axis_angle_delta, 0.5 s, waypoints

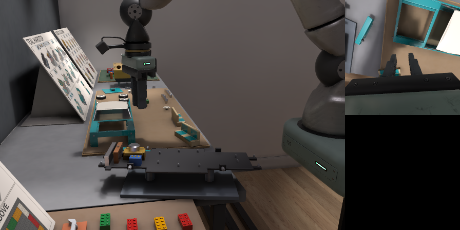R 528 -103 111, 0 1 -100, 31 -95 -1, 27. Base. Camera 581 687 323, -17 -94 -30, -98 17 0

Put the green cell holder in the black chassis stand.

position: -1.8 -15.1 -1.0; rotation: -0.01 0.00 -1.00 42.7
